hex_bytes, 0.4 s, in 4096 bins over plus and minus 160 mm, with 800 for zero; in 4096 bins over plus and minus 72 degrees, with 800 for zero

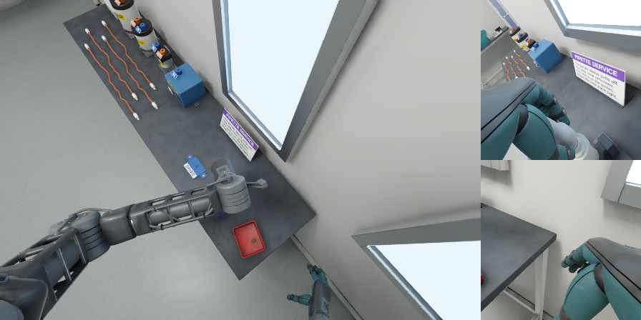R 198 866 -93, -32 91 27, 65 0 76, 96, tips 15 -12 123, 21 106 124, 4 106 125, -13 107 122. L -40 754 232, 2 100 0, 40 0 -92, 26, tips 15 -24 124, 24 -64 125, 6 -66 125, -10 -43 55. Base. Camera 933, 0 93 36, 100 0 0

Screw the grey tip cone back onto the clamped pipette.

8008008008008008000008008008008008008008008008008008008007ED7F78B78037FD613E3C8027C47EC7FA80F800800800800800800800800800800
